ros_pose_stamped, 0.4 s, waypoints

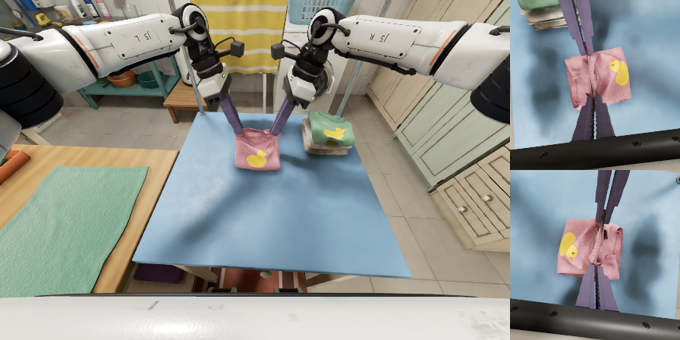R 569 -62 885, -6 33 -94, 100 -2 -7, 4. L 573 52 889, -9 -33 -94, -100 6 7, 5. Base. Head 0 52. Camera 145 0 1227, 61 0 -79, 0 -100 0
right_pose: {position: {x: 0.5687, y: -0.0622, z: 0.8850}, orientation: {x: -0.710, y: -0.684, z: -0.094, w: 0.142}}
right_gripper: {position: 0.0040}
left_pose: {position: {x: 0.5726, y: 0.0518, z: 0.8888}, orientation: {x: 0.680, y: -0.713, z: 0.089, w: 0.146}}
left_gripper: {position: 0.0048}
base: {forward: 0.0000, left: 0.0000, turn_left: 0.000}
head: {pan: 0.001, tilt: 0.909}

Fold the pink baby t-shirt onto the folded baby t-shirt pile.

right_pose: {position: {x: 0.5909, y: -0.0620, z: 0.8489}, orientation: {x: -0.710, y: -0.682, z: -0.087, w: 0.149}}
right_gripper: {position: 0.0061}
left_pose: {position: {x: 0.5945, y: 0.0529, z: 0.8525}, orientation: {x: 0.682, y: -0.711, z: 0.080, w: 0.152}}
left_gripper: {position: 0.0066}
